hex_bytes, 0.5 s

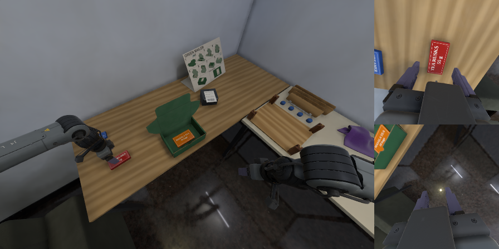R 251 545 114, -12 97 21, 99 12 0, 44. L -407 665 229, 0 100 0, 60 0 -80, 84. Base. Head 0 57. Camera 756, 0 84 54, 100 0 0

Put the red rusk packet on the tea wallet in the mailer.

80080080080080080088580F817A1E7FF7FF7E41C5800800800800800
